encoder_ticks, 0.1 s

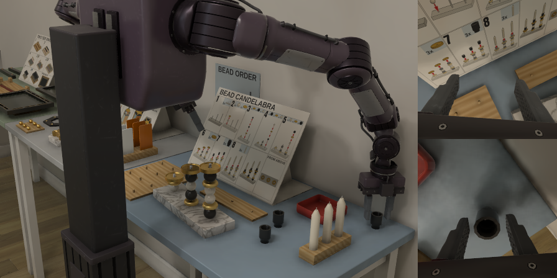R joints 75 27 -125 45 -49 17 66, 571 -322 40, 0 0 -100, 81 -59 0, 46. L joints 79 85 -110 130 -38 -23 90, 393 246 198, 38 -23 -90, -51 -86 0, 70. Torso joints 919. Base. Camera -571 -981 709, 60 73 -34, 77 -63 0
2899,2352,622,2563,1495,2244,2798,46,2943,3010,801,3527,1620,1790,3074,70,919,0,0,2048

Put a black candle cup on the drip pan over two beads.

2883,2338,621,2535,1503,2252,2795,26,2943,3010,801,3527,1621,1790,3074,70,919,0,0,2048
